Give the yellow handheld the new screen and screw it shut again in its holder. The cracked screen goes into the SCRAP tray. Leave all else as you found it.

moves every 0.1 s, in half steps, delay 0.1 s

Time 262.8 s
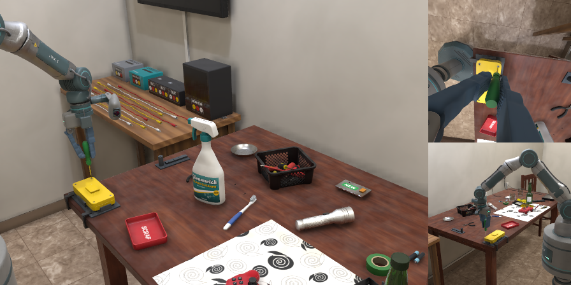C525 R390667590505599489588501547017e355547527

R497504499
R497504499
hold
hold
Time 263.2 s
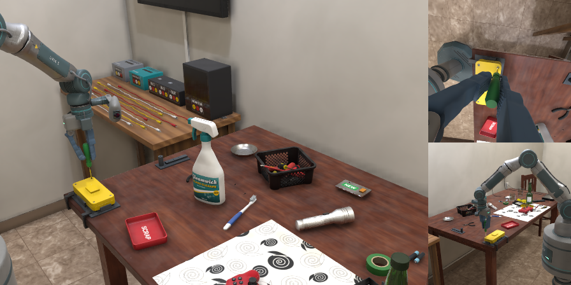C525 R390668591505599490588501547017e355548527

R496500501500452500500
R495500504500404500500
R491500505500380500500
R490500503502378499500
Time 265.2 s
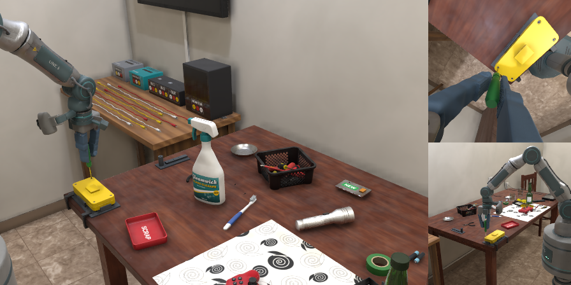C525 R387668588490599506461501408017e358543520

R508500498500380500500
R508500498499378498500
R508500499501378497500
R507498502501388497500
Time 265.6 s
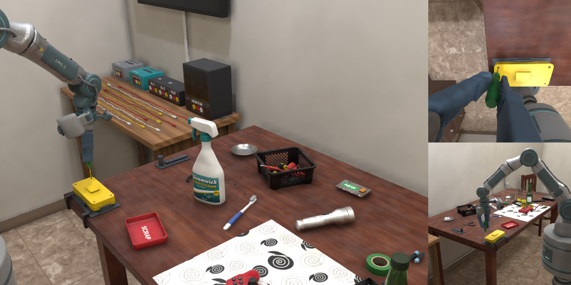C525 R389668588489599496543501410017e359546524

R503492501
R497486499499498498500
R494484496502560499500
R492488494502600499500
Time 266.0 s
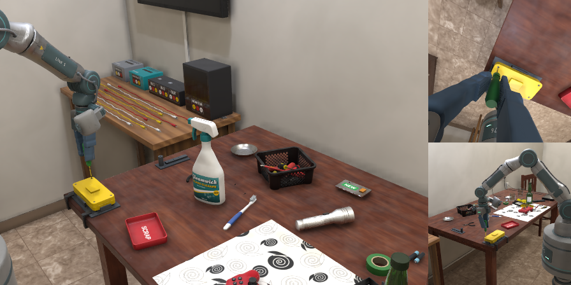C525 R389666588492599493568500427017e359547525

R490492495501620502500
R489492499501624502500
R490494501501624502500
R490492501500624500500
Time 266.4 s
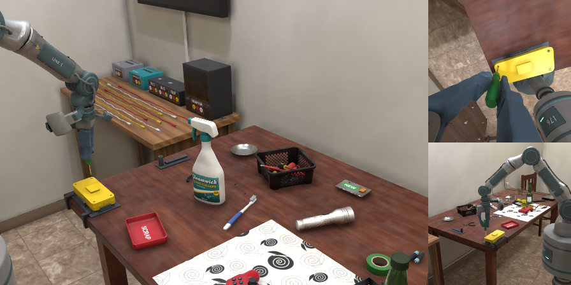C525 R388665588489599502492501400017e358544521

R490494503500624500500
R491494505500624500500
R494496506501624502500
R496496508501622502500
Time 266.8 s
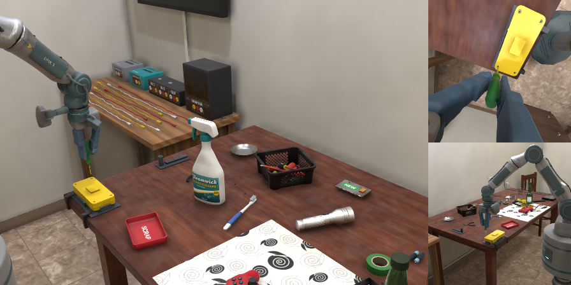C525 R386665589494599510418501442017e355541518

R498496507500620500500
R498496507502620499500
R500496506502620499500
R502496506500618500500
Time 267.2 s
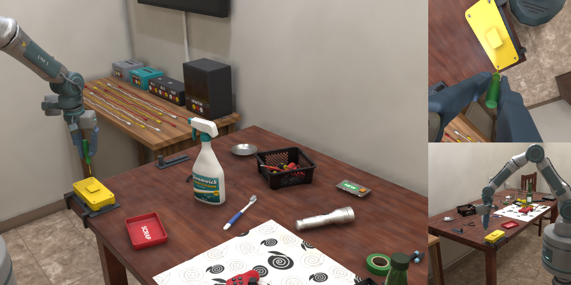C525 R386665591503599511403500523017e353540517

R506498504499620498500
R508498504499622498500
R507496502499624498500
R508496499500626500500
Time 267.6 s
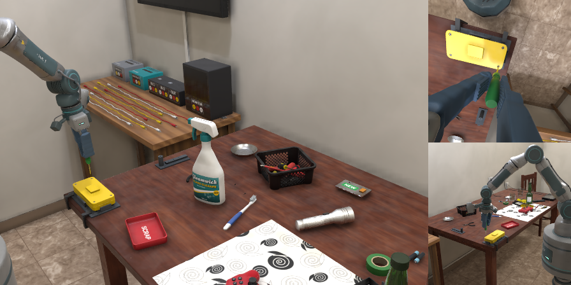C525 R387665592510599505453501588017e351541520

R508498498500626500500
R507498496501624497500
R506498494499624498500
R503498491499624498500
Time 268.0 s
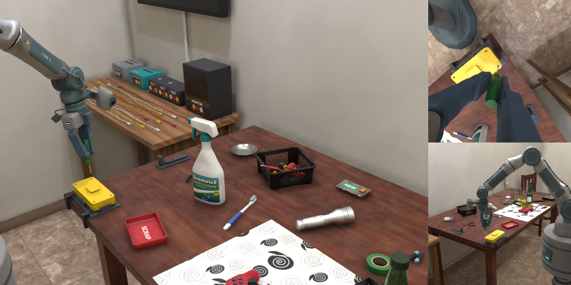C525 R389665592510599496538500593017e352544524

R503496491500624500500
R501496489500622500500
R499496492498586501500
R499498496498538501500
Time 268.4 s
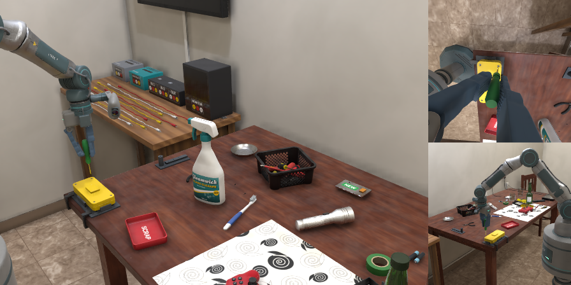C525 R390665590503599490595500532017e355546526

hold
hold
R499496498500500500500
R499496498500502500500
hold
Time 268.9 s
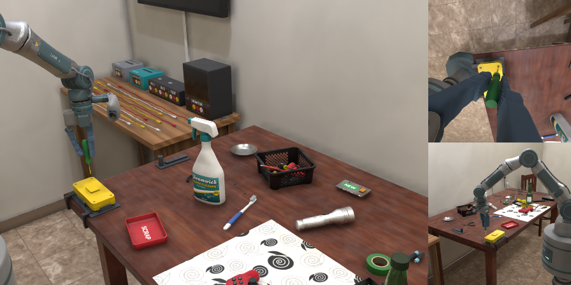C525 R390665590502599489597501525017e356547526

hold
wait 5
R497506499500504500500
R497512497500506500500
R497512499
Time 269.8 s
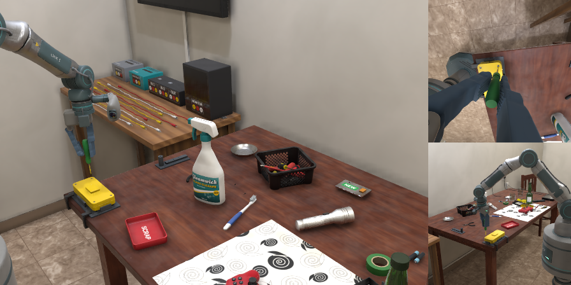C525 R390665590502599488597501523017e356547526

R499506498
R499504498
R497504499
R497502499
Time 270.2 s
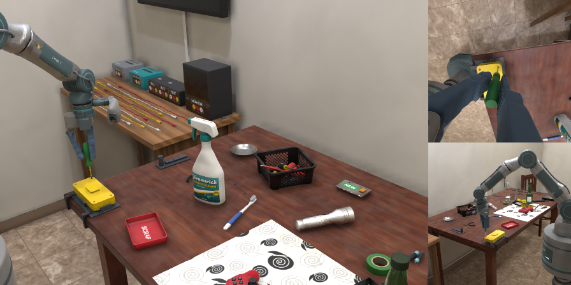C525 R390667590501599488598501522017e356548527

hold
hold
R496500501502452499500
R496500506502402499500
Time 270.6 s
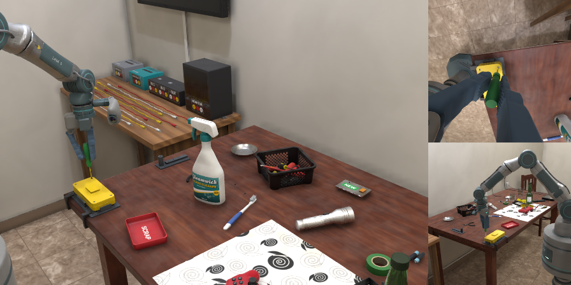C525 R390668590501599488598501522017e356548528

R494500506502374499500
R492500507500370500500
R490500503500370500500
R490500501500372500500
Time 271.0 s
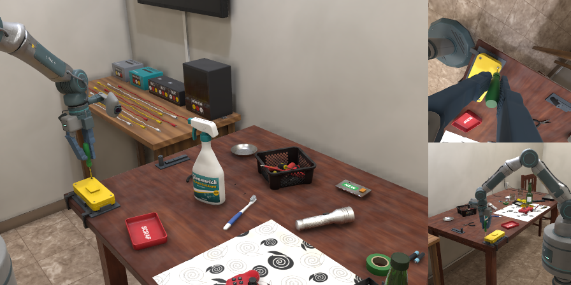C525 R390668592509599493556501583017e354546526

R489500499501372502500
R489500497501372502500
R489500497498374501500
R490500495498376501500
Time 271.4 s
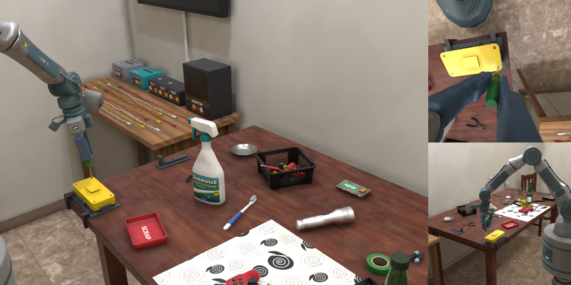C525 R388668592512599503470500595017e352543523

R491500492498378501500
R492500490501378502500
R494500489500378500500
R496500489498378501500
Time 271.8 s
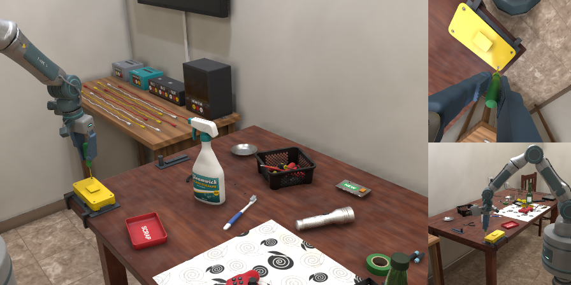C525 R386668591506599511408501539017e352541519

R499500490498378501500
R501500489498374501500
R501500489499372498500
R503500491499372498500
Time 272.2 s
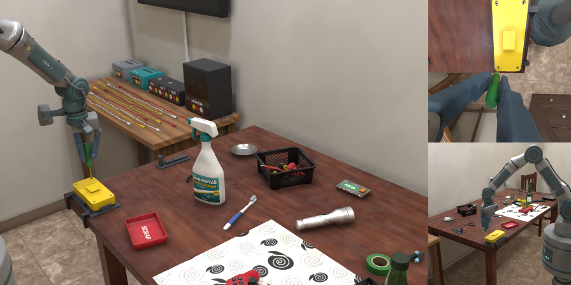C525 R386668590495599511411501455017e355542519

R506500492499372498500
R506500494499372498500
R507500496499372498500
R508500498499372498500
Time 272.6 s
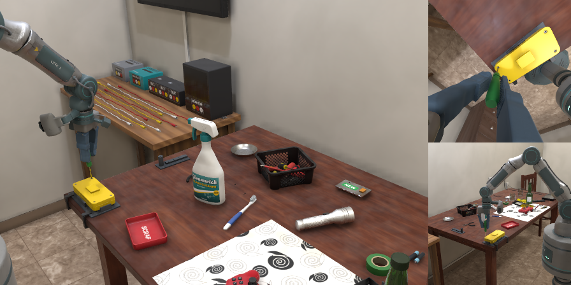C525 R387668588488599504479501402017e358544521

R508500499500372500500
R506500500502374499500
R504494501502416499500
R499488498501476497500
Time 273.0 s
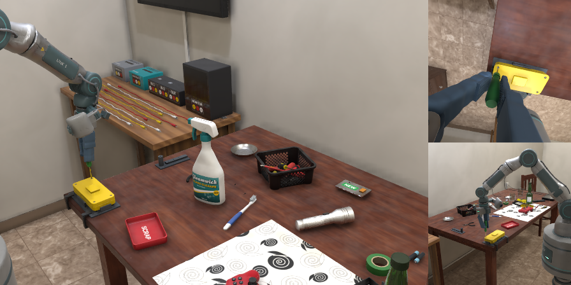C525 R389668588490599493563501422017e359547525

R495484497499542498500
R492486496500590500500
R491492497500616500500
R489494497500624500500
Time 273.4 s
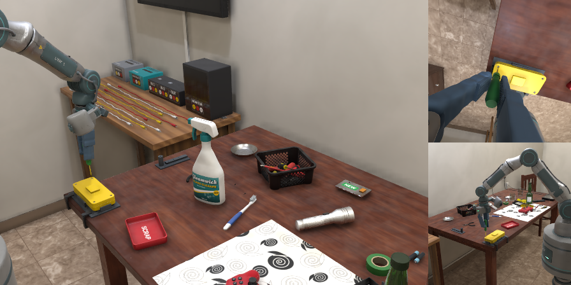C525 R389666588491599494558501419017e359546523

R487492500500624500500
R490492501501624502500
R492492502501622502500
R493494504500624500500
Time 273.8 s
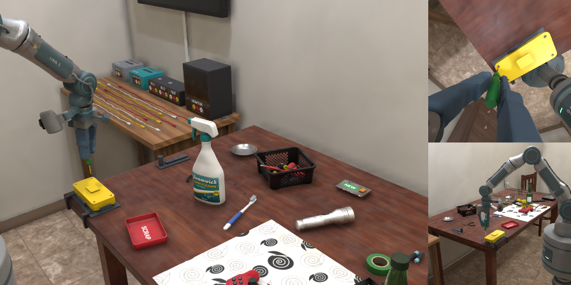C525 R387665588489599504476501403017e357543519

R494494508502624499500
R494496508502624499500
R496496508502622499500
R498496507500620500500
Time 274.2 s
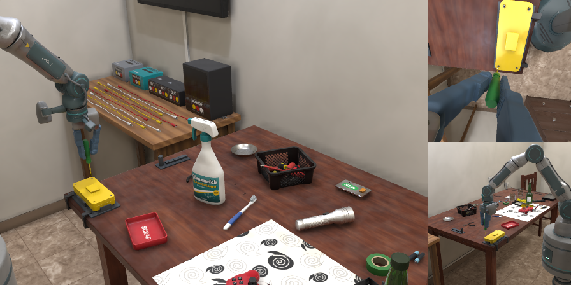C525 R386665590496599511410501456017e354540517

R502498506500618500500
R502498506500618500500
R504498505501620497500
R506496504501622497500
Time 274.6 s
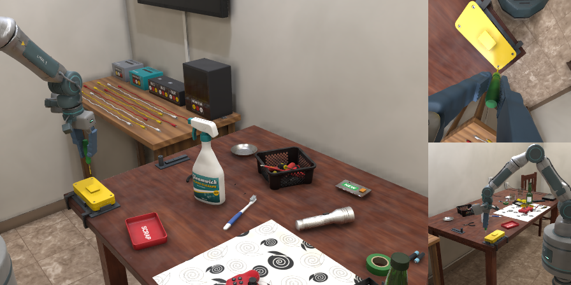C525 R386665591505599510407501537017e352540518

R507496502500624500500
R508496499500626500500
R508498498499624498500
R507498496499624498500
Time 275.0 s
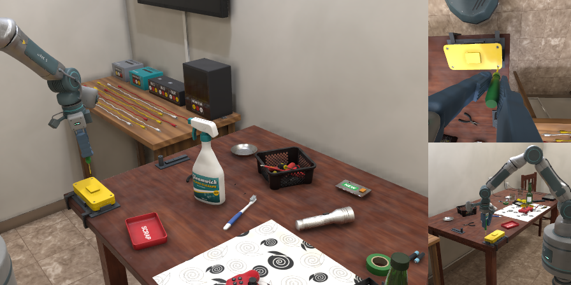C525 R388664592511599502478501598017e351542522

R504498494500624500500
R506498492500626500500
R503496491499624498500
R503498489499624498500
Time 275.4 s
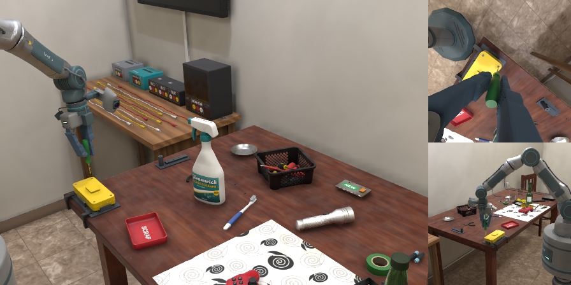C525 R390665591508599493561501579017e353545525

R499498492500598500500
R501496496498552501500
hold
R497498499500502500500
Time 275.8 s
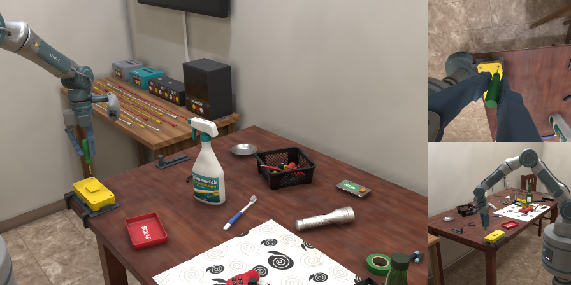C525 R390665590502599489597501525017e356547526

hold
hold
hold
hold
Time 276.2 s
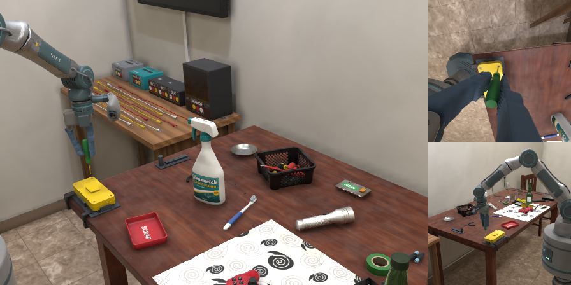C525 R390665590502599489597501524017e356547526

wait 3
R499504496500504500500
R499510496500506500500
R499512496500506500500
R499508498
R497504499
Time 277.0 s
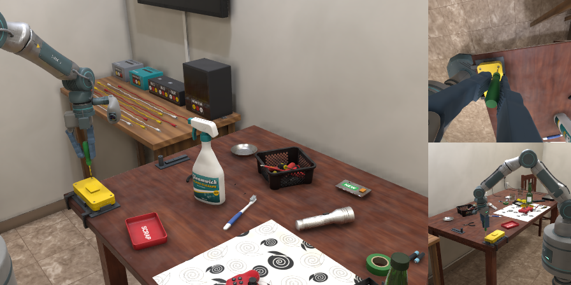C525 R390667590501599488598501521017e356548527

R497502499
R497500499
hold
hold
R498500501500454500500
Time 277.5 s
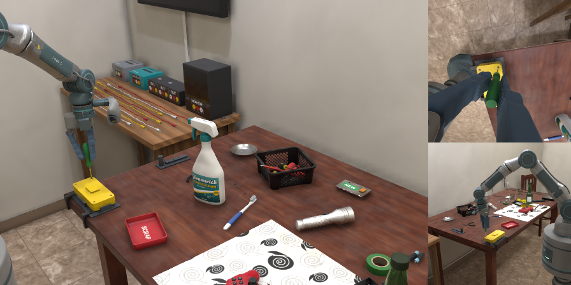C525 R390668590501599488598501521017e357548527

R497500505500408500500
R496500506502382499500
R493500504502382499500
R491500505500382500500
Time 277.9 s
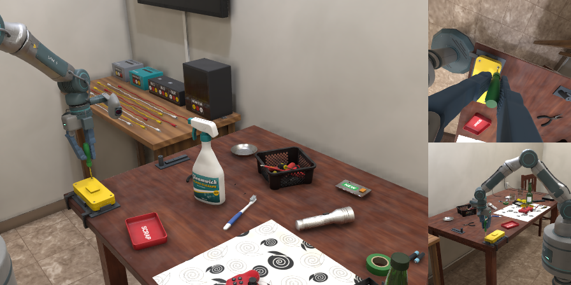C525 R390668591507599490576501565017e355547527

R490500503500382500500
R490500501500380500500
R489500499501380502500
R491500497501382502500
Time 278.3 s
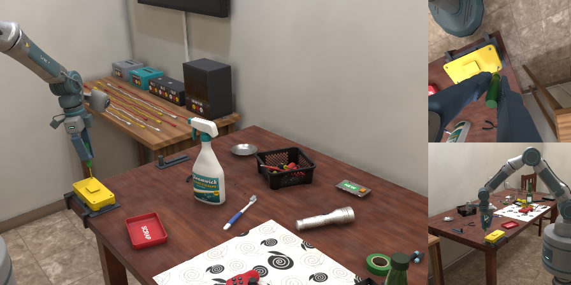C525 R388668592512599500492501600017e352544524

R490500495500384500500
R492500494500382500500
R491500492498382501500
R493500492498382501500
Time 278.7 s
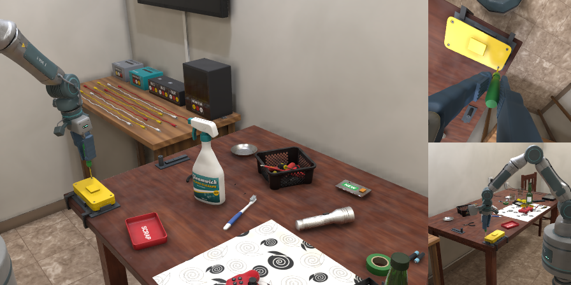C525 R387668592508599509421501562017e352542520

R494500489500382500500
R496500489500382500500
R499500490498384501500
R501500489497384499500
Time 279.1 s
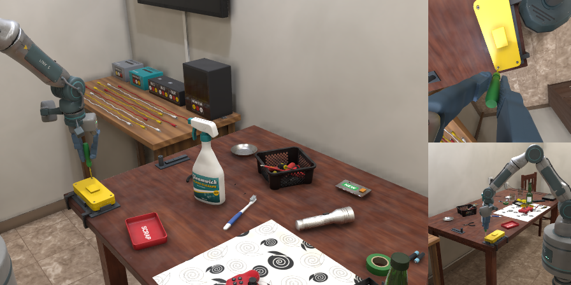C525 R386668590499599513401501484017e354541518

R501500489497382499500
R503500491500382500500
R506500492500382500500
R506500494499384498500
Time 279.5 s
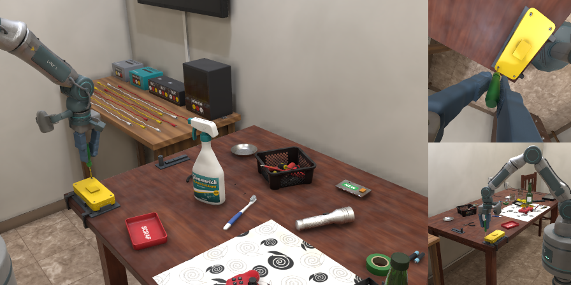C525 R387668588490599508445501416017e357542519

R507500496499384498500
R508500498499382498500
R508500498499382498500
R506500500501382497500
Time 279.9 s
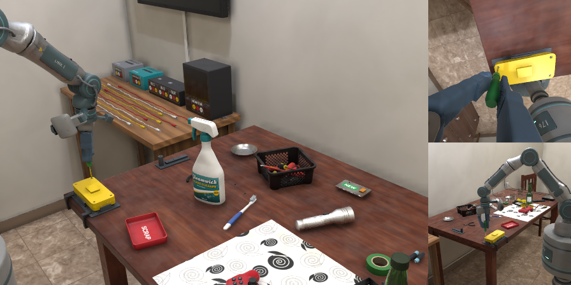C525 R388668588487599498524501403017e359546522

R506498500501392497500
R503492501
R497486499500498500500
R494484496502560499500
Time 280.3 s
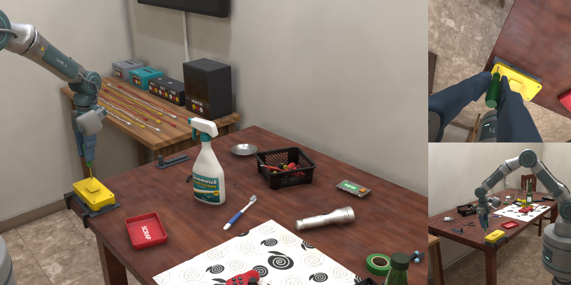C525 R389667588491599492573501432017e359547525

R492488494502602499500
R491492497500620500500
R489492499498622501500
R490494501500622500500
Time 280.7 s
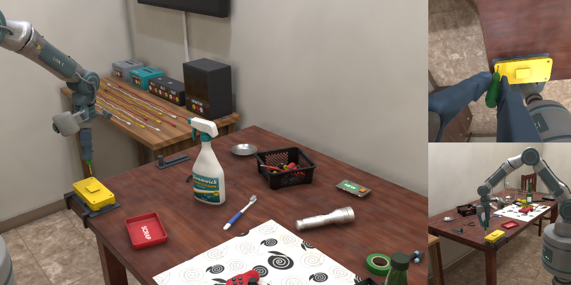C525 R388665588489599500513501401017e358545522

R490492501500624500500
R490492503501624502500
R492492507501624502500
R494496506502624499500
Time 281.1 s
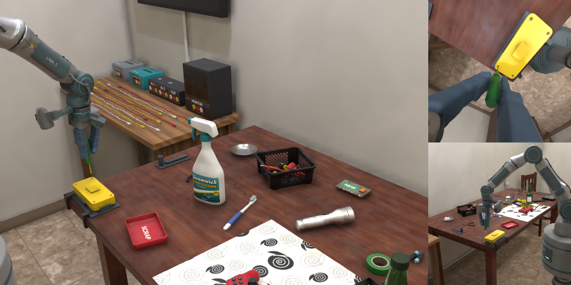C525 R387664589492599508432501426017e356542518

R496498508502624499500
R498496507500622500500
R500496506500620500500
R501496508500618500500
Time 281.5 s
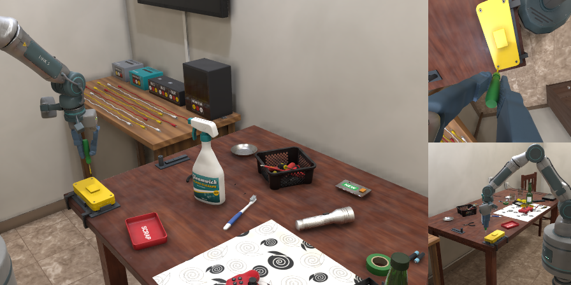C525 R386664590501599511400501504017e353540517

R502498506502618499500
R506498504501620497500
R505498503499622498500
R507496502500624500500
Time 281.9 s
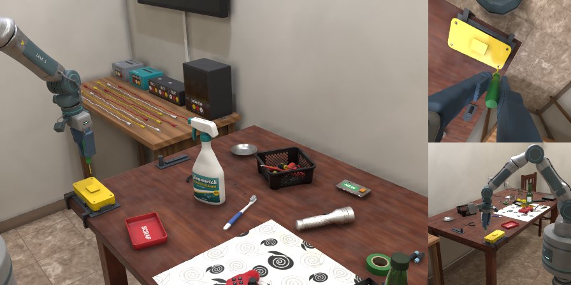C525 R387665592510599507436501577017e351541519

R508496499500626500500
R507498496499626498500
R507498496499624498500
R506498494499624498500
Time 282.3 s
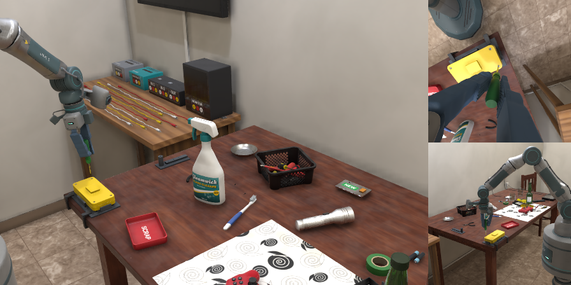C525 R389664592511599497518501598017e352543523

R506496492500624500500
R503496491500624500500
R501498489499622498500
R499498492497586499500
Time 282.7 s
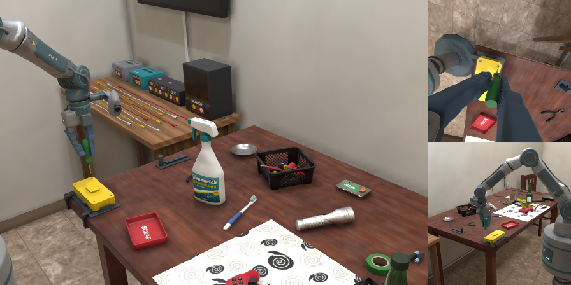C525 R390664591505599490587501550017e354546525

R499496496498538501500
R497496499500508500500
hold
hold
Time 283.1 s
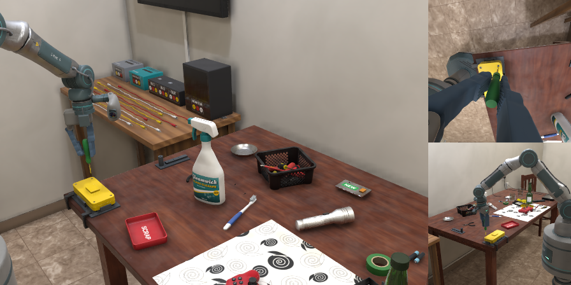C525 R390664590502599488597501524017e356547526

hold
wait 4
R499506498500504500500
R499512496500508500500
R499514496
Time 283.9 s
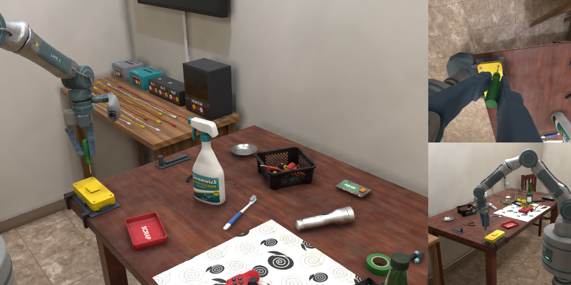C525 R390665590502599488597501522017e356547526

R497508499
R497504499
R497504499
hold
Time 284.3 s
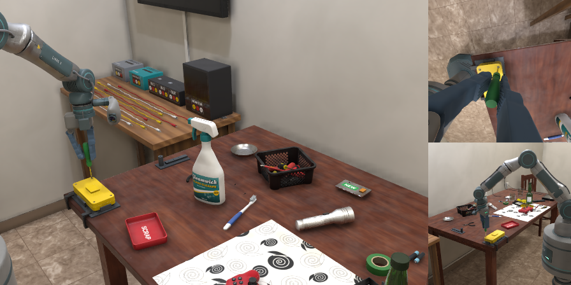C525 R390668590501599488598501521017e356548527

hold
R498500501500454500500
R497500505500408500500
R496500506500384500500
R493500504500382500500
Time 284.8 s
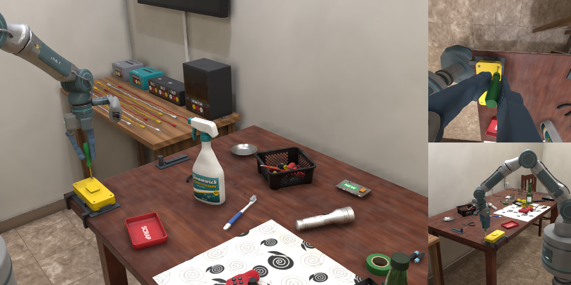C525 R390668591505599489588501548017e355548527

R492500502501380502500
R490500503501380502500
R490500501500382500500
R489500499500382500500
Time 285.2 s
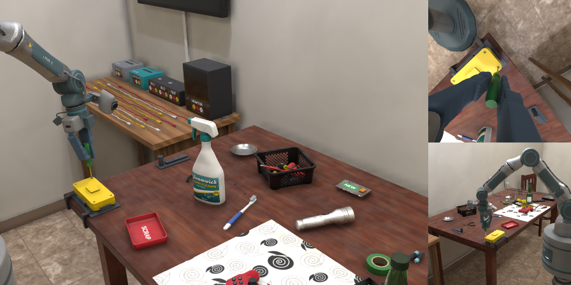C525 R389667592511599496524501597017e353545525

R489500497500382500500
R490500495501382502500
R492500494500382500500
R491500492498382501500
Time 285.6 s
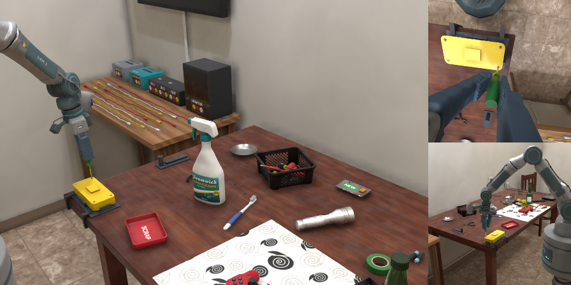C525 R387667592511599506445501583017e352542521

R493500492498382501500
R494500489498382501500
R496500489500382500500
R498500488500382500500
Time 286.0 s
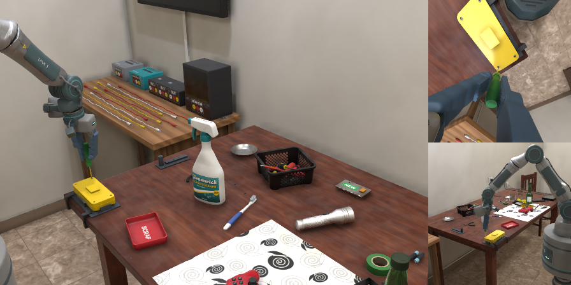C525 R386667591503599512401501516017e353541519

R501500489498382501500
R501500489497382499500
R503500491499382498500
R503500491499382498500
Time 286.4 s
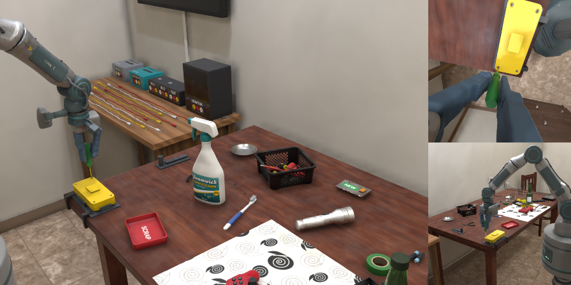C525 R386667589493599510422501438017e356542519

R506500494499382498500
R507500496499382498500
R508500498499382498500
R508500498500382500500
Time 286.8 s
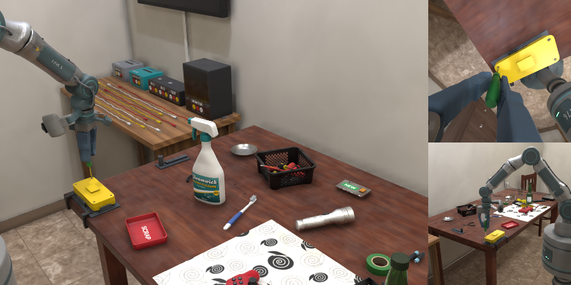C525 R388667588488599502493501400017e359545521

R506500500502382499500
R506498500502390499500
R502492499501438497500
R497486499501498497500
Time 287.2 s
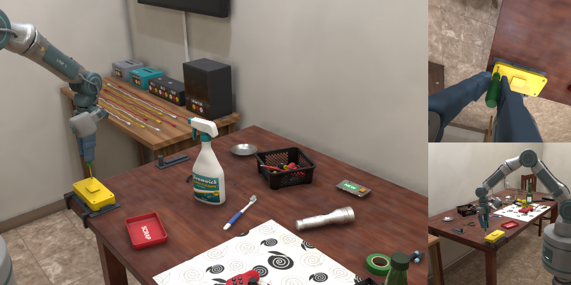C525 R389667588490599493567502426017e359547525

R494484496501560497500
R492488496500600500500
R489492497501620502500
R489494499501624502500
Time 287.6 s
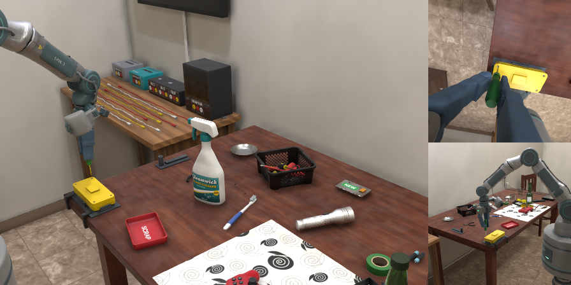C525 R389666588490599496544501410017e359545523

R489494499501624502500
R490492503498624501500
R491492505500624500500
R492494507500622500500
